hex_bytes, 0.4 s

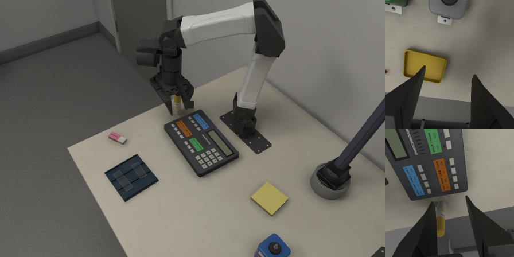R -34 703 698, -4 100 7, -85 0 -52, 50. L 257 688 24, 4 100 -2, 58 -4 -81, 75. Camera 811, 1 75 66, 100 -1 0

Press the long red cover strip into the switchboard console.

90A783A5179E75A51BFFF800800800800800800000
